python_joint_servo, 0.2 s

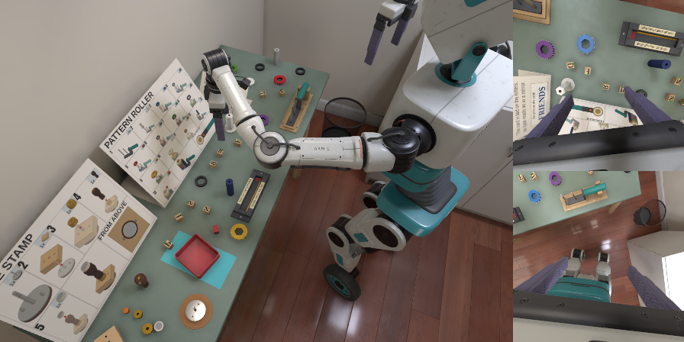R joints 134 24 -87 104 -46 98 -95, 300 -54 1182, 0 0 -100, 0 -100 0, 128. L joints 80 46 -61 65 -105 107 -121, 559 392 973, 0 -1 -100, -68 73 0, 109. Torso joints 355. Base. Camera -85 847 1859, 40 -38 -83, -69 -73 0
right.servo_j([2.334, 0.412, -1.520, 1.818, -0.799, 1.717, -1.655])
right.gripper.move(0.128)
left.servo_j([1.403, 0.802, -1.070, 1.142, -1.836, 1.862, -2.116])
left.gripper.move(0.109)
torso.move(0.355)
base.move(0.000, 0.000, 0.000)

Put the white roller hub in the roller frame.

left.servo_j([1.412, 0.678, -1.102, 1.027, -1.876, 1.811, -2.123])
left.gripper.move(0.080)
